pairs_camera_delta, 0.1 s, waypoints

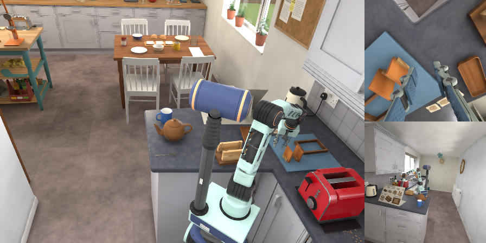R 559 131 1507, -2 62 78, -97 -21 14, 33. Base. Camera 2020, 7 -80 -59

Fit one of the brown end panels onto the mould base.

position x=+72 y=-1 z=+1 rotation rx=+2.4 ry=-13.5 rz=-11.5 | base forward=+1 left=+0 turn_left=+0.0
